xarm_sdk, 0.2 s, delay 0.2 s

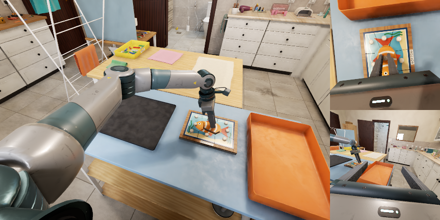R 340 -451 272, 93 36 -7, 36 -93 -3, 128. L 714 48 49, 4 -33 -94, -99 -14 0, 17. Base. Head 26 43. Camera 128 35 637, 66 32 -68, 44 -90 0
right.set_servo_cartesian([339.5, -450.5, 271.7, -157.9, -85.5, -1.0])
right.set_gripper_position(850)
left.set_servo_cartesian([714.3, 48.1, 49.3, 179.8, -19.3, -81.6])
left.set_gripper_position(115)
base.move(0.0, 0.0, 0.0)
head.move(25.9, 42.6)

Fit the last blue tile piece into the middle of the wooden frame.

right.set_servo_cartesian([339.3, -450.2, 271.9, -158.6, -85.6, -0.3])
left.set_servo_cartesian([714.5, 48.4, 39.9, 179.8, -19.3, -81.6])
left.set_gripper_position(0)
head.move(25.8, 42.6)
